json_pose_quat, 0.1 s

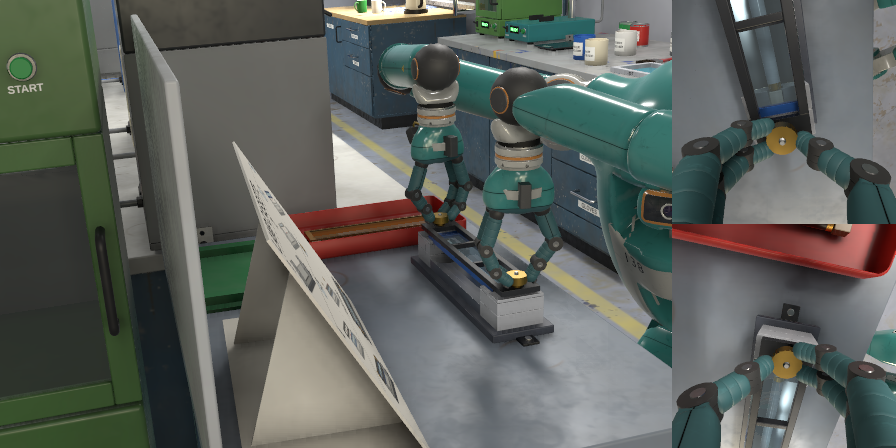R 339 -276 910, 0 0 -100, -100 9 0, 17, tips 0 -17 144, 12 16 146, -12 18 146. L 426 -17 906, 0 0 -100, -83 55 0, 16, tips 0 18 145, 12 -16 146, -12 -15 146. Base. Camera 1182 711 1334, -52 -79 -32, -83 56 -6
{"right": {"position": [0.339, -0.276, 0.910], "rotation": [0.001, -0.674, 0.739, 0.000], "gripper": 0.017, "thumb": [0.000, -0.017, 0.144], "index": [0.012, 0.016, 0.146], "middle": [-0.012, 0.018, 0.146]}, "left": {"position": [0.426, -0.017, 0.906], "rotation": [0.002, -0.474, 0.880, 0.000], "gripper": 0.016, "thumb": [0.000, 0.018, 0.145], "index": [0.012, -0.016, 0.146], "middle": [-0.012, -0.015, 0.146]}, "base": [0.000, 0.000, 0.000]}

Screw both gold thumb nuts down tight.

{"right": {"position": [0.338, -0.277, 0.911], "rotation": [0.001, -0.460, 0.888, -0.001], "gripper": 0.002, "thumb": [0.000, 0.003, 0.135], "index": [0.012, -0.001, 0.139], "middle": [-0.012, 0.001, 0.139]}, "left": {"position": [0.426, -0.017, 0.908], "rotation": [0.002, -0.471, 0.882, -0.001], "gripper": 0.002, "thumb": [0.000, -0.007, 0.134], "index": [0.012, 0.007, 0.135], "middle": [-0.012, 0.003, 0.138]}}
